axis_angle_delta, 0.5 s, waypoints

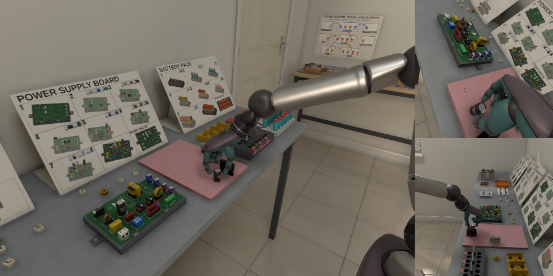R 562 19 828, 0 0 -100, 77 64 0, 18, tips 15 24 125, 15 70 126, 6 44 74, -10 40 66, -22 39 59. Base. Camera 182 515 1251, 58 -68 -45, -76 -65 2

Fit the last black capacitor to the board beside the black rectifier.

position: 0.0 0.0 0.0; gripper: 0.0; thumb: 0.0 0.9 -0.1; index: 0.0 -0.9 -0.1; middle: 0.0 0.0 0.1; ring: 0.0 0.0 0.0; little: 0.0 0.0 0.0
base: 0.0 0.0 0.0
